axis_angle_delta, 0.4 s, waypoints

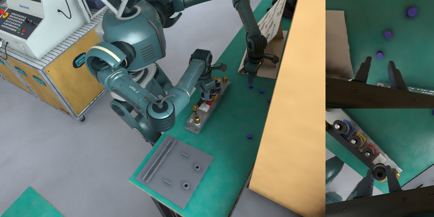R 351 -23 145, 1 0 -100, 81 -59 1, 27. L 492 222 64, 0 1 -100, -11 -99 -1, 37. Base. Camera 670 -676 961, -43 48 -76, 86 49 -17

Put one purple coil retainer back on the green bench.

right position: 0.0 0.0 -1.5; gripper: 1.9
left position: 0.1 0.0 -4.2; rotation: -0.16 -0.95 -0.25 0.2
base: 0.0 0.0 0.0
